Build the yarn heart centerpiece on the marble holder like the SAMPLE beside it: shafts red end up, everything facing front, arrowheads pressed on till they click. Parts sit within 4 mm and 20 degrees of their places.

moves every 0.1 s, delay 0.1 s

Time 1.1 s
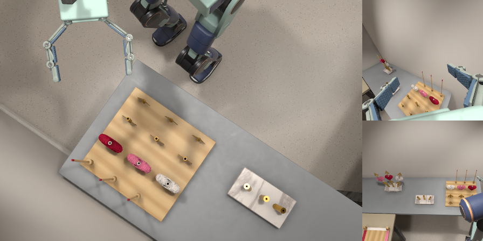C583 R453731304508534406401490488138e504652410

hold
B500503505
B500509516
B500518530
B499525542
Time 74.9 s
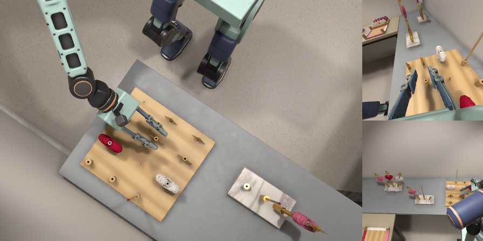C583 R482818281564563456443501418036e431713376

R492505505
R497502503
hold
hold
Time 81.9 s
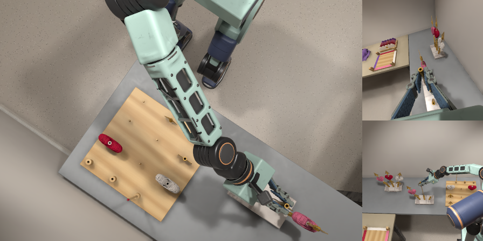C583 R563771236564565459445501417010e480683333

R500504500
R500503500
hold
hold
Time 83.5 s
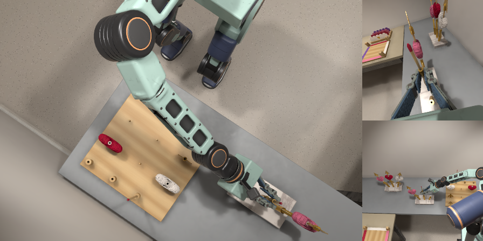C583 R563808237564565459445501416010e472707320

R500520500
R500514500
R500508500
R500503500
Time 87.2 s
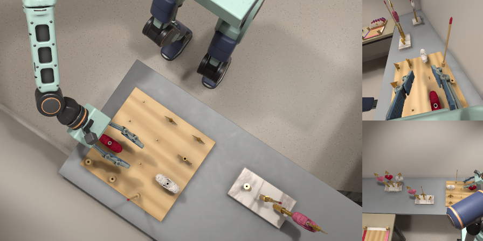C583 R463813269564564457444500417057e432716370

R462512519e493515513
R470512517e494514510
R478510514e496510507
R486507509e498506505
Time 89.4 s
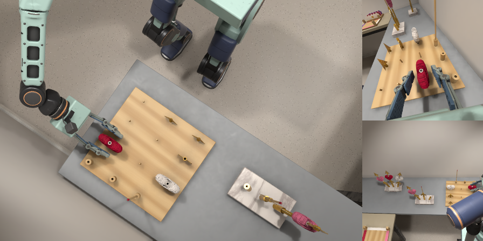C583 R448833277564564456443500418057e428733372

hold
hold
hold
hold
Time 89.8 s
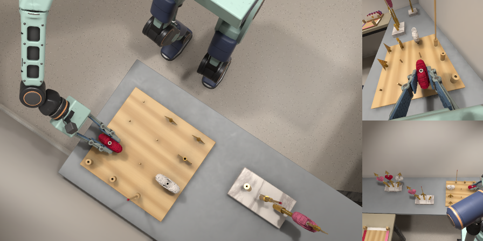C583 R448833276564564456443500418028e428733372

hold
R500500500500500500494
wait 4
R500490500
R500478500
R501467500
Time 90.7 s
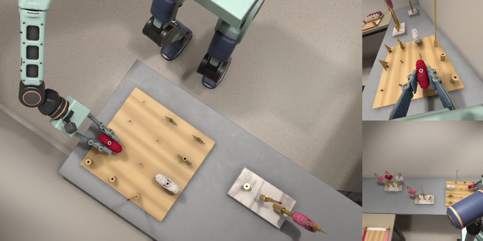C583 R448830276564564456443500418028e428732373

R504461499e504472507
R515460497e505471507
R527463495e507470504
R538468492e509471501
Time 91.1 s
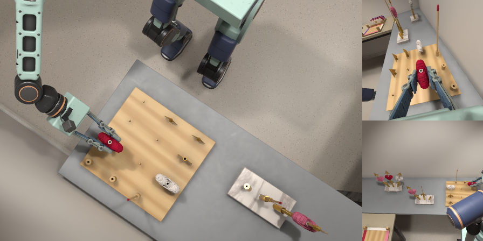C583 R452814276563564456443500418028e429720375

R545472490500499499500e510474497
R548474490e511475495
R547475490e512476494
R547476490e512478494
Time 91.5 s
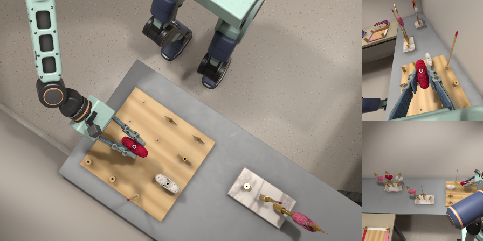C583 R472802272564564457443501418028e434707375

R548474489e513478492
R548474490500499500500e515478491
R547475490e515480491
R548474490
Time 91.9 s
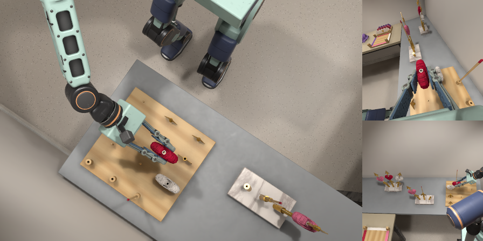C583 R492791268564564457444501417028e440697371

R547474490
R547475490
R547475490
R547475490
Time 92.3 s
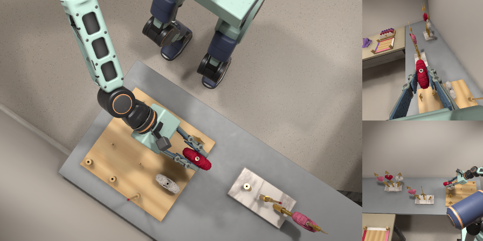C583 R513779263564564458444501417028e449687366

R546475490
R542477491
R537480492500499499500
R529484494e513493492
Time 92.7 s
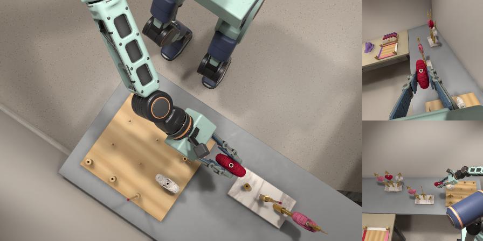C583 R532769259564564458444501417028e459679361

R523487495e509495495
R516491497
R509495498
R503498499
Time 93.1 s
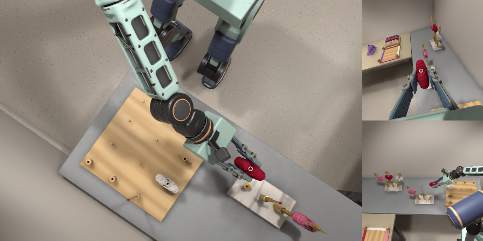C583 R541764258565564459445502417028e465676358

hold
R500500500
hold
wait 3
R507500492
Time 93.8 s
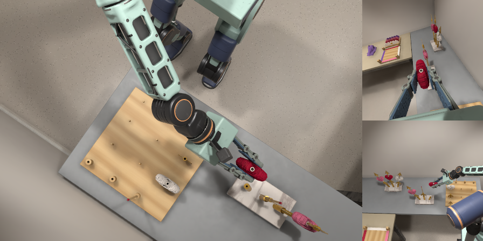C583 R542764257565564458445502417028e465676357

R516500484
R526500475499500501500
R531500469
R531500469
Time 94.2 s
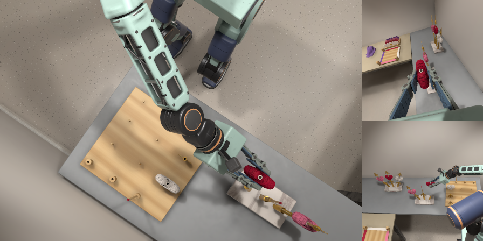C583 R548764251565564458445501416028e469676350

R529500472
R523500477
R517501483
R509504491
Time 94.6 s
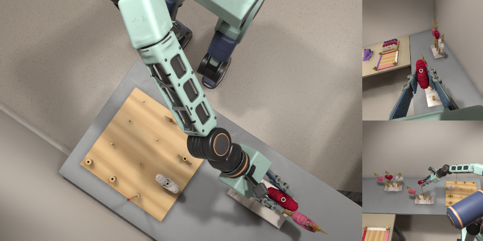C583 R560765239564564459445501416028e479679339

R502506497
R500506500
R500505500
R500505500
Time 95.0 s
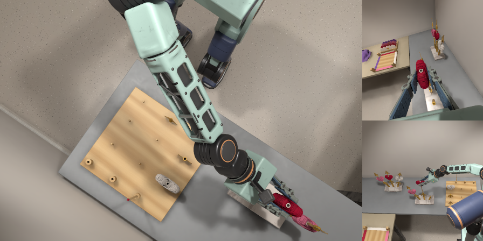C583 R563767237564564458445501417028e481681336

R500505500
R500504500
R500503500
hold
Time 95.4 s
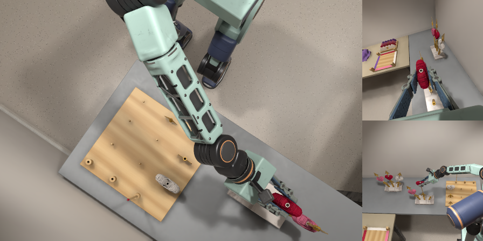C583 R563769237564564458445501417028e480682335

hold
hold
R500511500
R500523500
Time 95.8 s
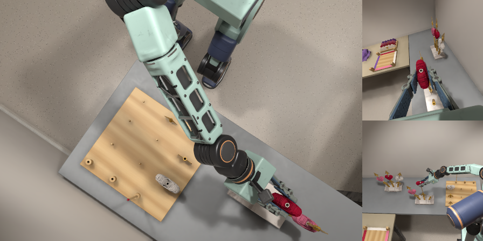C583 R563770237564564458445501417028e480682335

R500533500
R499538500
R499539501
R499536501
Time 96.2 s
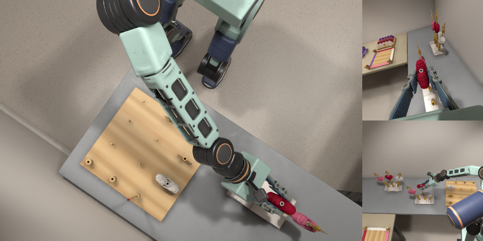C583 R563785237564564458445501417028e477690329

R500529500
R500523500
R500515500
R499508500
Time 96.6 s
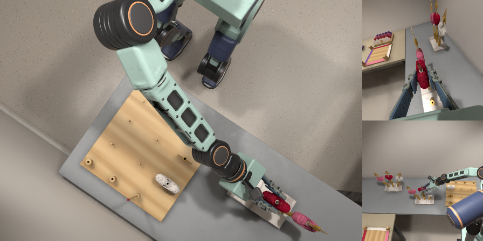C583 R563797237564564458445501417028e474699324

R500504500
hold
hold
R499501500
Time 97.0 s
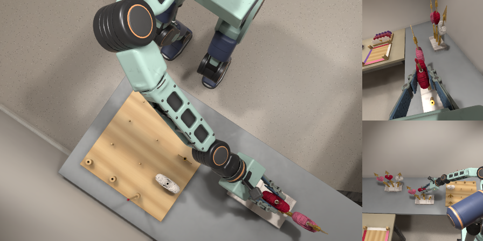C583 R563798237564564458445501417028e473701323

hold
hold
R500501500500500500521
hold
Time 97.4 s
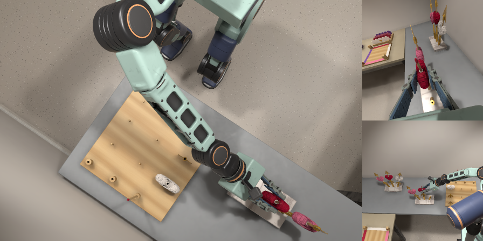C583 R563798237564564458445501417029e473701323

hold
hold
hold
hold
R493493505500500501487
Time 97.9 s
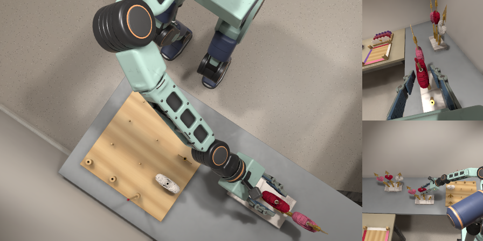C583 R563798237564564458445501417049e473701323

R485485510e489488515
R476477516e482483524
R469476522
R464485528
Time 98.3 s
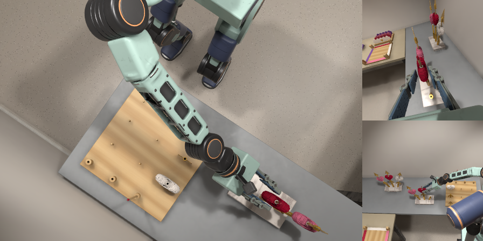C583 R557792241563565458445500417036e469696329

R461499533
R461513534501500499500
R462523535
R463526534
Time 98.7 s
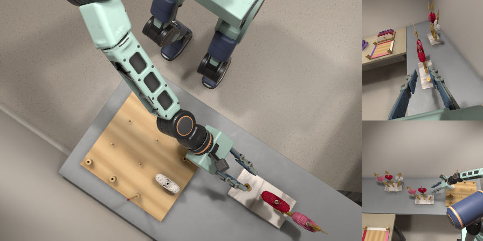C583 R540790254563565458444500417036e456693344

R463527535500500500500
R463527535
R463527535
R463527535501500500500
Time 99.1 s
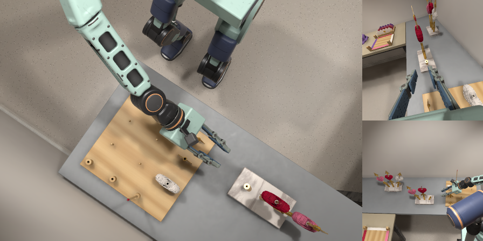C583 R524801269564564457444500417036e442701358

R463526535e479520538
R462526535501500500500e482519539
R461525533
R464522529
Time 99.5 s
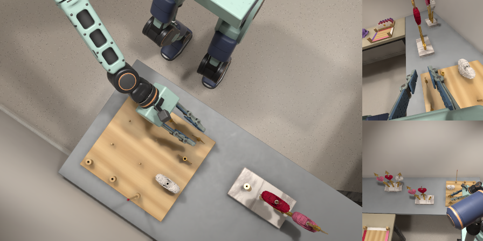C583 R508813285564564457444501417036e433710375

R466520526
R473516521501500500500
R478512516
R486508510500500500500
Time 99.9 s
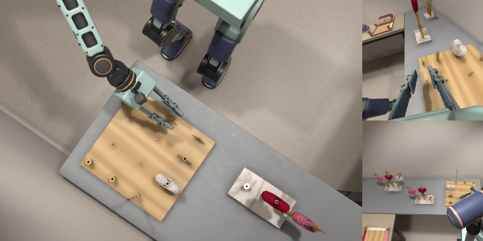C583 R493821296564563457443501418036e429716388

R491505506
R496502503
hold
hold
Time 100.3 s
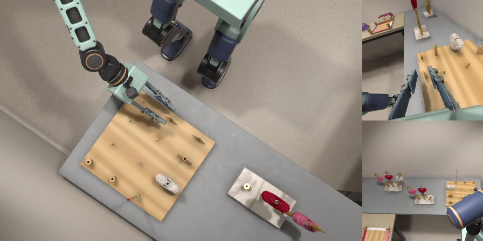C583 R489824299564563456443501418036e429717391

hold
hold
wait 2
R503508498
R505516495
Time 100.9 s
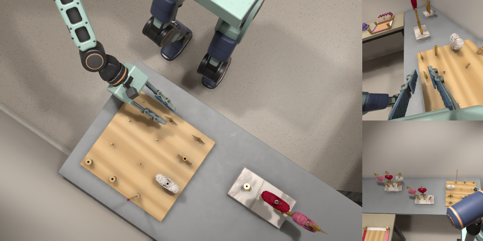C583 R489824299564563457443501418036e429717391

R507523494
R508526494
R506524495
R504520497
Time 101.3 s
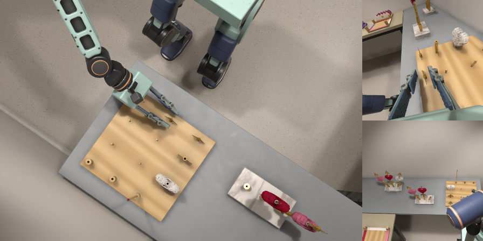C583 R492833297564563457443501418036e427725386

R501514499500501501500
R501507500
R501503500
hold
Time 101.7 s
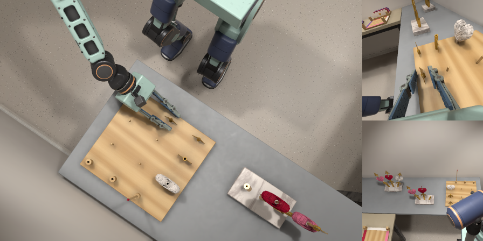C583 R493839296564564456443501418036e426730384

hold
R500500500500500500464
hold
hold
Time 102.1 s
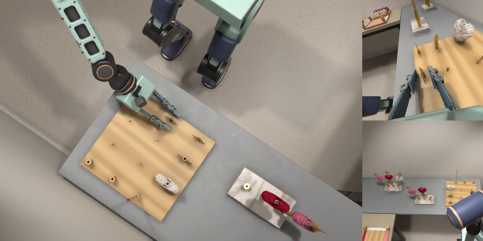C583 R493839296564564456443501418034e426730384

hold
hold
hold
hold
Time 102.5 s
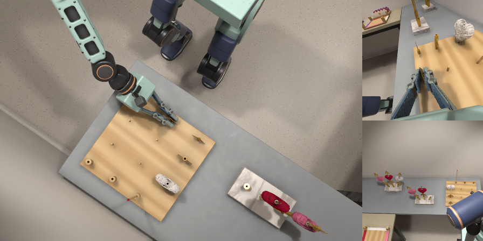C583 R493839296564564456443501418011e426731384

hold
R500490500
R501479500
R503468498e505474503
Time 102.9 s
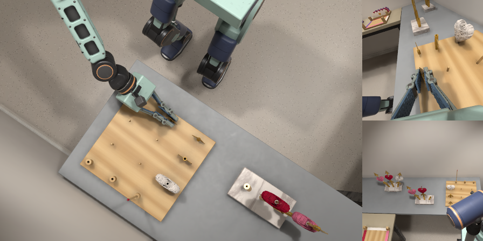C583 R493838296564564456443501418011e426729384

R507462494e506470503
R515461486e509470491
R524463478e510473482
R530465472500499499500e512476475
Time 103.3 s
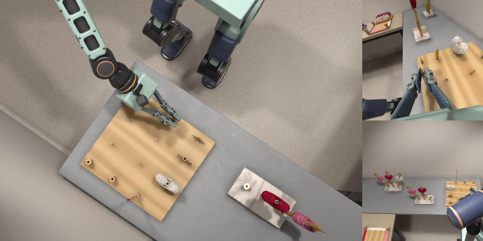C583 R496823293563564456443501418011e429716384

R531466471e513478474
R532466471e514479475
R531467471e516479475
R531466470e518479475
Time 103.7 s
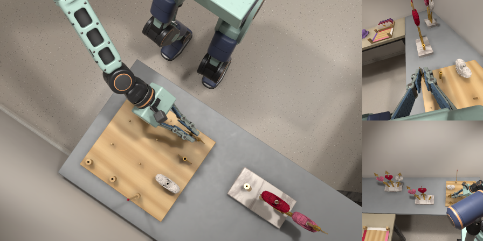C583 R509808281564564457443501418011e436705372

R531466470e521479475
R531467470500499500500e523479476
R531467471e524481477
R531466471e525481479
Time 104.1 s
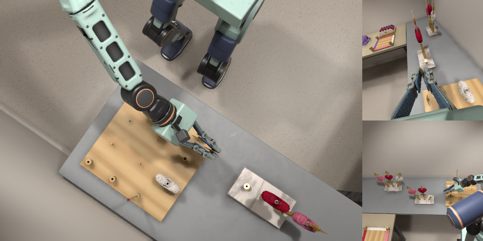C583 R523793268564564458444502417011e445695361

R530468472e525482481
R528471474499500499500e524484483
R524475478e522487486
R519479483e517491489
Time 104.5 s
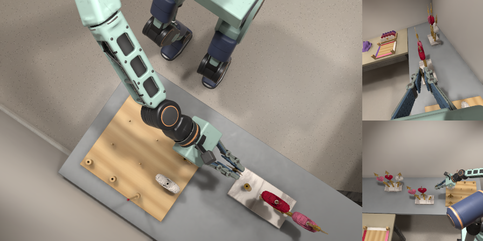C583 R536779256564564458444502417011e457686352

R515483486
R510489490
R506494494
hold
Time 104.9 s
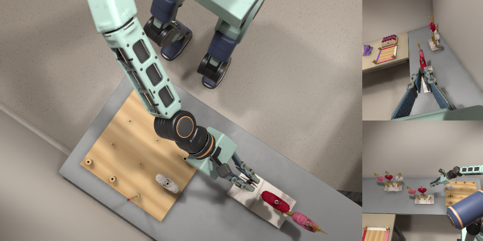C583 R543772249565564458445502417011e463683348

R500499499
R500500500
hold
hold
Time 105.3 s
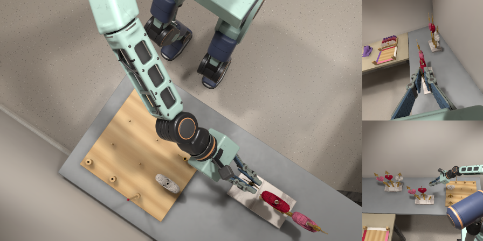C583 R544771249565564458444502417011e464683347

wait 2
R508500495
R517500489500499501500
R526500484
R531499481
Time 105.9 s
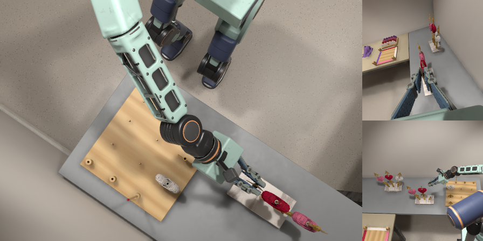C583 R547771247565564459445502416011e467683344

R530499481
R525500483499500501500
R519502488
R512503493
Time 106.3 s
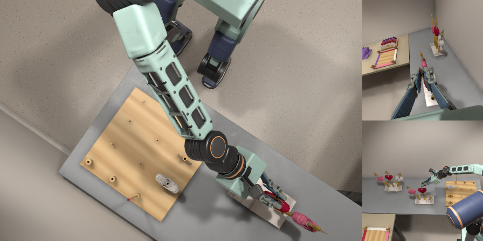C583 R560771239564565459446501416011e476683335

R505504496
R501504498
R500505500
R500505501
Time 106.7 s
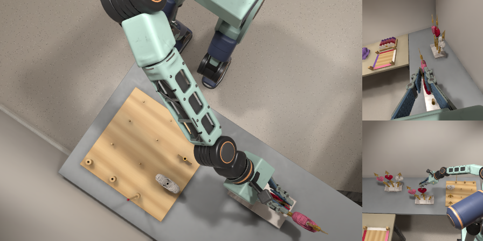C583 R563773237564565459445500416011e479685333

R500505500
R500504500
R500504500
R500503500
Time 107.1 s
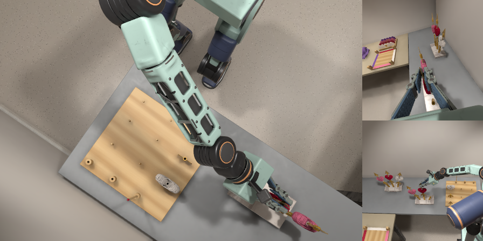C583 R563775237564565459446500416011e478686332

hold
hold
R500501500
R500503500
R500506500
